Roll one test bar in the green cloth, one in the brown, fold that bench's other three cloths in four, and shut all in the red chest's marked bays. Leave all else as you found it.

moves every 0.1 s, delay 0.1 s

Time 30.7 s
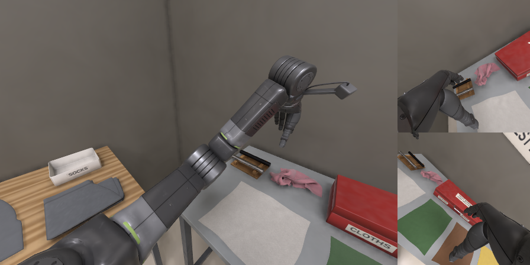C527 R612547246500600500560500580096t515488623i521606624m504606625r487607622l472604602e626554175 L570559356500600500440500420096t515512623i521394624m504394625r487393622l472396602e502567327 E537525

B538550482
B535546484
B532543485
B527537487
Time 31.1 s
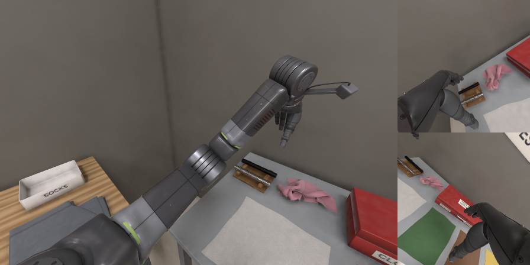C527 R613547246500600500560500580096t515488623i521606624m504606625r487607622l472604602e626554175 L570559356500600500440500420096t515512623i521394624m504394625r487393622l472396602e502567327 E537525

B523531489
B518524492
B513517494
B507509497
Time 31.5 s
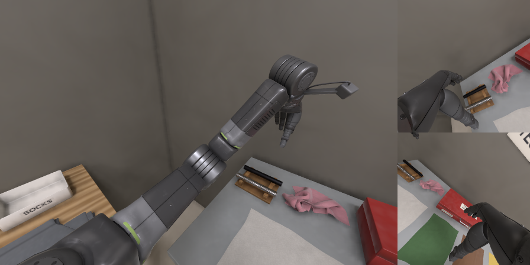C527 R612547245501600500560500580096t515488623i521606624m504606625r487607622l472604602e626554176 L570559356500600500440500420096t515512623i521394624m504394625r487393622l472396602e502567328 E537525

hold
hold
E499501
E484509
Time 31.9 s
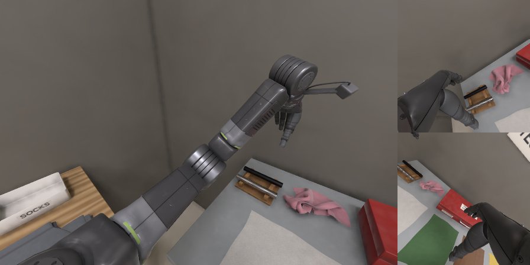C527 R612547245500600500560500580096t515488623i521606624m504606625r487607622l472604602e625554178 L569558356500600500440500420096t515512623i521394624m504394625r487393622l472396602e501567331 E537525

E456523
E423540
E400552
E394555
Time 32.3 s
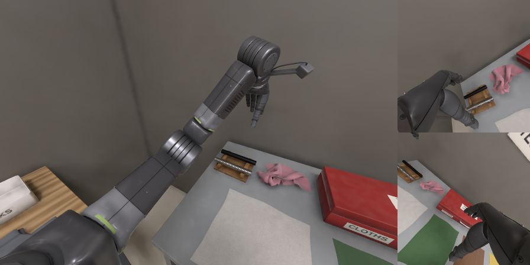C533 R606545270500600500542500591096t515488623i521606624m504606625r487607622l472604602e632551206 L541556369500600500458500409096t515512623i521394624m504394625r487393622l472396602e479564329 E525531

E410547
E441531
hold
hold
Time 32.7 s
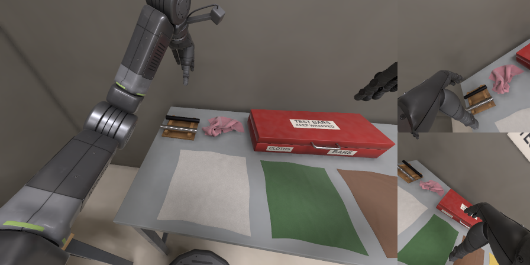C544 R584540307500600500507500600096t515488623i521606624m504606625r487607622l472604602e631547256 L487551376500600500493500400096t515512623i521394624m504394625r487393622l472396602e444560317 E504542

hold
hold
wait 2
L498503501t500498501i500502501m500502500r500502500l500501501
L496508503501500500500t500495501i500503501r500506500l500504502e491505499
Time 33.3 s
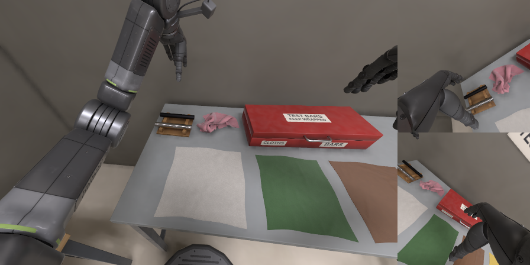C545 R582540309500600500505500600096t515488623i521606624m504606625r487607622l472604602e630546260 L484551376500600500495500400096t515512623i521394624m504394625r487393622l472396602e442560316 E503543

L494516506503501500500t500481504i500510503m500505501e482507499
L493523509504501499500t500498501i500505501m500504500l500501501e476511497
L492530512504501499500t500498500i500503500m500504500r500504500e472512495
L490536514505502499500i500501499m500504500r500505500l500502501e475518494
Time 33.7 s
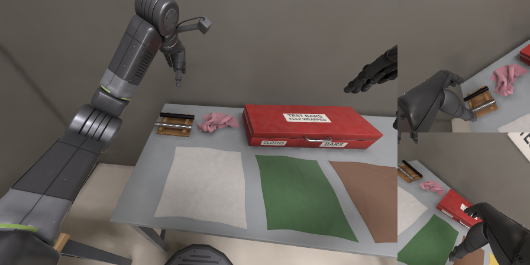C545 R582540309500600500505500600096t515488623i521606624m504606625r487607622l472604602e630546260 L482560380500600504494504400087t515503626i521404627m504399626r487399622l472399604e435563315 E503543

L489540516506502499500t500499499i500502498m500504500r500505500l501506503e480527492
L489543518507502499500t500498499i500502498m500504500r500505500l501507503
L489544519507502499500t500495499i500503498m500504500r500505500l500506503
L488545519507502499500i500500499m500507500r500505500
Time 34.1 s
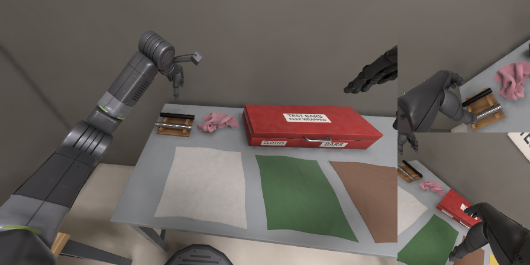C545 R582540309500600500505500600096t515488623i521606624m504606625r487607622l472604602e630546259 L478578388501599513491513401080t515501625i521408626m504404626r488406621l473405607e426573312 E503543

L487545518507502499500i500503500m500505500r500505500l500505502
L488544518507502499500t500496500i500504500m500505500r500505500l500503501
L489541517506501499500t500496500i500504500m500505500r500505500l500504501
L490537515506501499500t500494500i500504500m500505500r500505500l500504500
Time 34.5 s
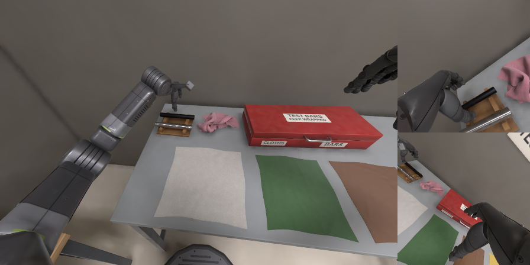C545 R582540309500600500505500600096t515488623i521606624m504606625r487607622l472604602e630546259 L473598397503597523488523403069t515496625i521412626m504411626r488412621l472411609e422585307 E503543

L491532513506501499500i500504500m500505500r500505500l500502500
L493526510505501499500t500494500i500507500m500505500r500505500l500502499
L494518507i500504500m500505500r500505500l499503498e497505496
L496512504502501500500t500496500i500505500m500505500r500504500l499502498
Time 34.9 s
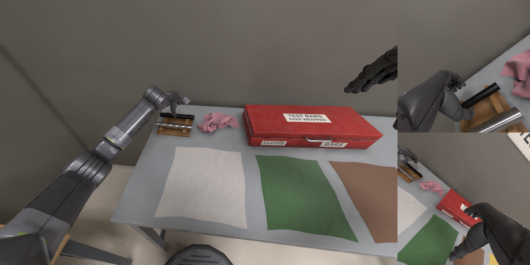C545 R582540309500600500505500600096t515488623i521606624m504606625r487607622l472604602e630546259 L470612403504595529487530405057t515489625i521418626m504417626r488419621l474419611e421592303 E503543

L498504502t500496500i500504500m500505500
Li500502500m500501500
Lt500488498i500506499m500504499
Lt500499500i500501500m500501500
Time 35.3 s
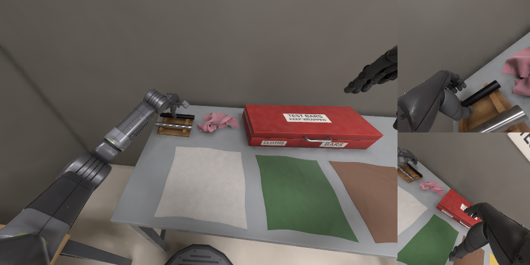C545 R582540309500600500505500600096t515488623i521606624m504606625r487607622l472604602e630546259 L470614404504595531486531406048t515484625i521422626m504422626r488422621l473420609e420593302 E503543

hold
hold
L498498499
hold
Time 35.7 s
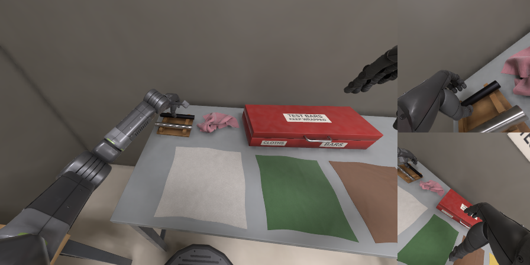C545 R582540309500600500505500600096t515488623i521606624m504606625r487607622l472604602e630546259 L470614404504595531486531406046t515484625i521423626m504423626r488422621l473420609e420593302 E503543

L498498499
hold
hold
L499505501499500500500t500499500r500501500
L500513504498500500500i500501500m500501500r500502500l500501500
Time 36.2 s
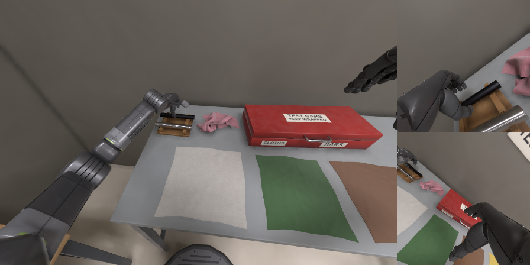C545 R582540309500600500505500600096t515488623i521606624m504606625r487607622l472604602e630546259 L469614404504595530486531406046t515484625i521423626m504423626r488422621l473420609e420593302 E503543

L501521507497499500500
L500524509496499500500l500502500
L500521507497500500500t500499500i500501500m500501500l500501500
L500515505498500501500
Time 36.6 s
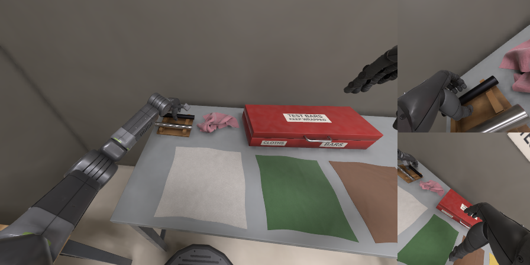C545 R582540309500600500505500600096t515488623i521606624m504606625r487607622l472604602e630546259 L470623407504597525487526404044t515483625i521424626m504424626r488424622l473422609e424593304 E503543

L500508501
hold
hold
hold
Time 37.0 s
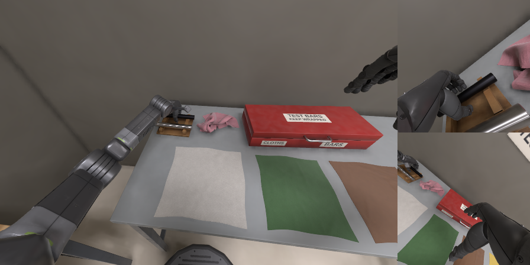C545 R582540309500600500505500600096t515488623i521606624m504606625r487607622l472604602e630546259 L470626408503597524487524404043t515482625i521425626m504424626r488424622l473422609e427593304 E503543

Lt500497500i500503500m500503500r500503500l500503500
Lt500495500i500506500m500505500r500505500l500505500
Lt500495500i500506500m500505500r500505500l500505500
Lt500495500i500506500m500506500r500505500l500505500
Lt500495500i500506500m500505500r500505500l500505500
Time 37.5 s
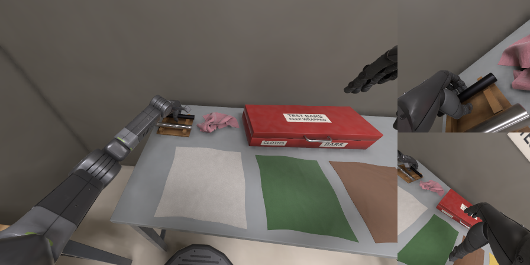C545 R582540309500600500505500600096t515488623i521606624m504606625r487607622l472604602e630546259 L470626408503597524487524404033t515478625i521431626m504430626r488429622l472427609e427593304 E503543

Lt500495500i500506500m500506500r500505500l500505500
Lt500495500i500501500m500506500r500505500l500505500
L499500499t499495500m500500499r500505500l500505500
L499500499t499495499r500502500l500505500
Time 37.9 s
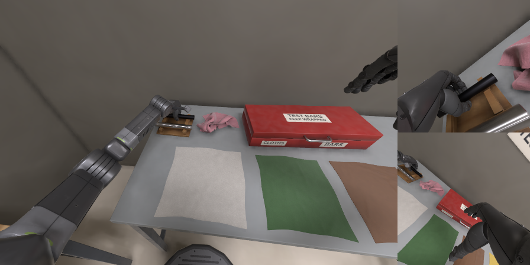C545 R582540309500600500505500600096t515488623i521606624m504606625r487607622l472604602e630546259 L470626408503597524487524404022t516472625i521434626m504435626r488435622l472434609e427593304 E503543

Lt500492498i500507499m500505499l500506500
Lt503477491i500516495m500511497r500505498
Lt505463482i499523491m500515495r500507498
Lt505459479i499524490m500514494r501507498l501503499
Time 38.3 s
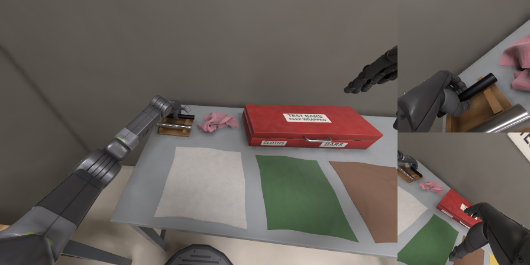C545 R582540309500600500505500600096t515488623i521606624m504606625r487607622l472604602e630546259 L470626408503597524487524404018t515470624i521436626m504436625r487435622l472440609e427593304 E503543

hold
Lt505460479m501514494
Lr500506498l500501500
hold
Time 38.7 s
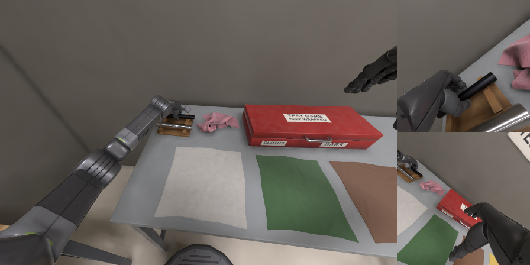C545 R582540308500600500505500600096t515488623i521606624m504606625r487607622l472604602e630546259 L470627408503597524486524404017t516469624i522437625m504437625r488436621l473441609e427593304 E503543

L499497499
L499489498
L499479497
L500471498
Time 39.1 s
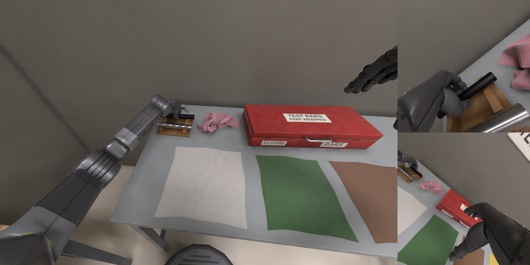C545 R582540308500600500505500600096t515488623i521606624m504606625r487607622l472604602e630546259 L470625407503597523486524404017t516469624i522437625m504437625r487436621l472441609e426593304 E503543

L500472497
L499479497i497524490m500513495l500501500
hold
L499495499
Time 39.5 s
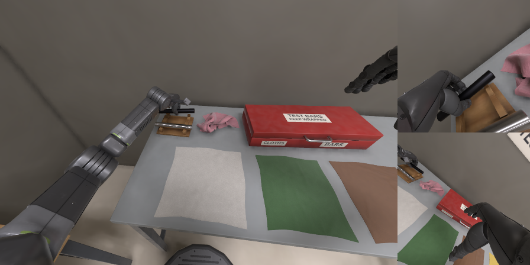C545 R582540308500600500505500600096t515488623i521606624m504606625r487607622l472604602e630546259 L470617407503597524487524404017t517469624i517436625m503438625r488439621l473442609e425590305 E503543

hold
Lt500461480i505526490m502511495r500501500
hold
hold
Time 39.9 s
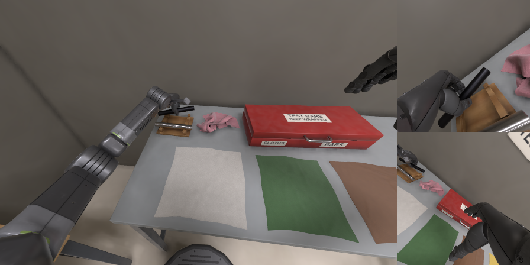C545 R582540308500600500505500600096t515488623i521606624m504606625r487607622l472604602e630546259 L470617407503597524487524404017t519469624i521436626m504438626r488440620l473442609e425590305 E503543

Ri501500500r500492501l500499501 Lt499460479i496524490r501505498
Ri502500500m501500500r500462496l502480507
Rm502500500r502438471l505448498
Ri502500500r503448450l507439471
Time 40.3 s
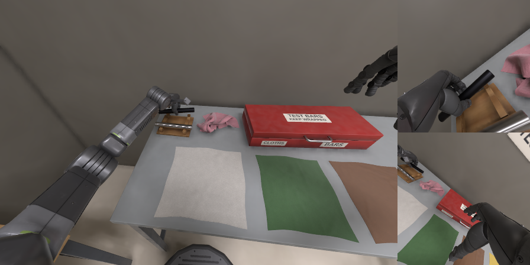C545 R582540308500600500505500600096t515488623i523605624m505606625r487578621l473590608e630546259 L470617407503597524487524404017t517469624i520437626m504438626r488439621l473442609e425590305 E503543

Rr503476452l505461452
Rl502488465
Rl500501484
hold
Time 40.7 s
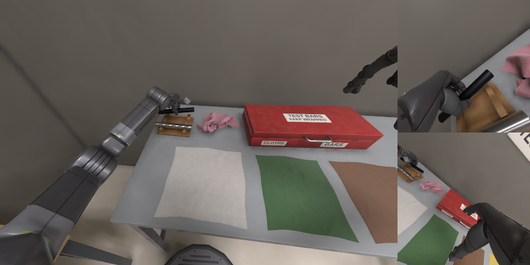C545 R582540308500600500505500600096t515488623i524605624m506606625r490540567l479538564e630546259 L470617407503597524487524404017t517469624i519436626m504438626r488439620l473442609e425590305 E503543

R494501501t500501500i500497501m500499500l500501497 L497493497
R487504506501500500500t500508502i499494502m500496500r500501498l500500497e498496503 L494486494
R476509514503501500500t500502501i500495501m500498500r500501500l500500499e496492506 L488478489499500500500
R465514521505501500500t500504501i500497500m500495500e493488511 L483470484498500500500
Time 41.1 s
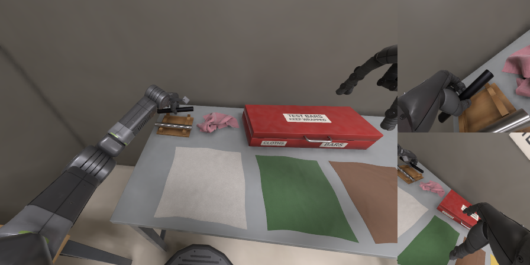C545 R578542311500600501505499600096t515492624i524601626m506604625r490540565l478539559e630546260 L469614405503597524487524404017t517469624i519436626m504438626r488439620l473442609e424590305 E503543

R459518525505501500500t500505500i500498499m500495500r500500501e488490521 L479468481498501500500
R457519525505501500500i500497499m500495500e485495528 L478468481498501500500
R459519524505501500500t500504500i500496500m501495500 L478475481
R462519523504501500500t500506501i500496501r500500499 L479480482t500460480
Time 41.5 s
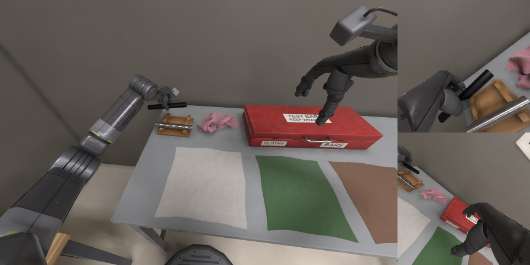C545 R562550322501600508507492599085t515497624i524597625m506598625r490541566l478539560e626542268 L460602398503598521486521403017t516469624i519436626m504438626r488439620l473442609e415587303 E503543

R465518521504501500500t500517501i500491501m500491500r500500497l501500498 L479483482498500500500
R466517520505501500500t500501500i500500499m500499500r499500500l501500500 L478486481e478495491
R465518520505500500500t500507500i500496500m500495500r500500499l500500499 L476486480499501500500e476495489
R465518520504500500500t500494499i500501500m499500500r500500501l500500501 L475487481499501500500e478496488
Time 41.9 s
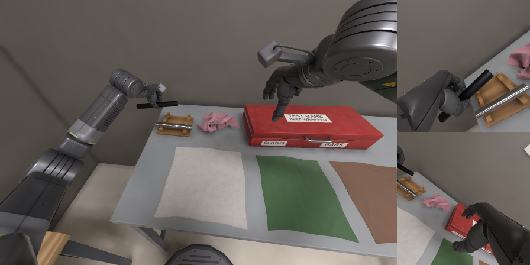C545 R546558332501599513508486599072t515506625i524592625m506593625r490540565l479539559e616543282 L451596390503598519486520403017t516469624i519437626m504438626r488439620l473442609e405586299 E503543

R465518520504501500500t500497499i500499500m500499500r500500501 L476487481499501500500e479496487
R466519520504501500500t500504500i500495500m500496500r500500499l500500499 L476488480e479495486
R466520520504501500500t500499500i500501500m500499500r500500501l500500501 L475488480499501501500
R467520519504501500500t500509500i500497500m500495500r500500499l500500499 L475488480498501501500
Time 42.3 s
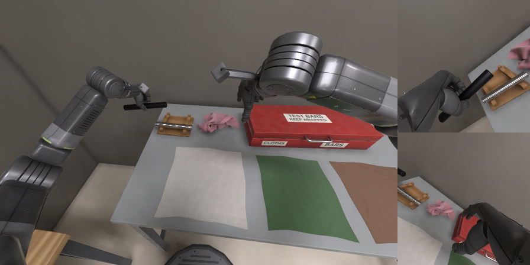C545 R531567342502598519509481598067t515507625i524588626m506589625r490540565l478539559e604546293 L440593382503598518484519403017t516469624i519437626m504438626r488439620l473442609e396585292 E503543

R467520519504501500500t500499500i500499500m500499500r500500501l501500501 L476489481
R467520519504501500500t500504500m500497500 L476490481499501500500t499460480i501524490r500506498
R468520519504501500500t500511499i500493500m500492499r500500498l500500498 L477491481499501500500
R469519519504500500500t500499500i500501500m500499500r500500501l500500501 L478490482499501500500
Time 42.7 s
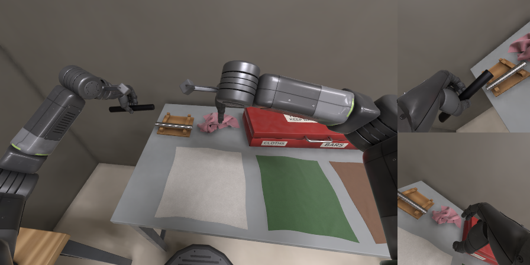C545 R516576352503597523511476597062t515510625i524587626m506586625r490540566l479539559e591549302 L429590374503599516483517403017t515469624i519437626m504438626r488439621l473442609e387583285 E503543

R469520519504500500500t500506499i500495499m500495499r500500499l500500499 L479491483
R470520518504501500500t500495500i500501500m500502501r500500501l500500501 L481491484499501501500
R471520517503501500500t500498500i500498500m500500501r500500501 L483492485
R471520517503500500500m500501500 L484492486499501500500
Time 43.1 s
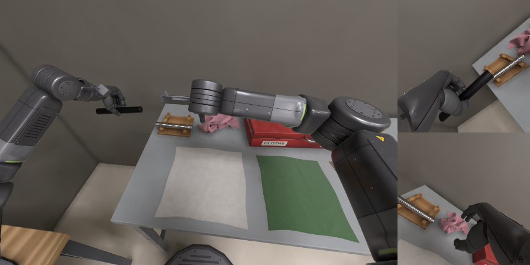C545 R502586361504596528511472595056t515513625i524584625m506583625r490540565l479539559e577553307 L420587367503599515481515403017t515469624i520437626m504438626r487439621l473442609e380580277 E503543

R471520517503500500500t500500499i500498500m500499500 L485492487498501500500
R470522517503501500500t500501500e464502505 L487493488498501501500
R470524518503501500500t500502500m500499500 L488493488499501501500
R469524519504500500500t500508500i500496500m500496499r500500498l501500499 L488493488498502501500
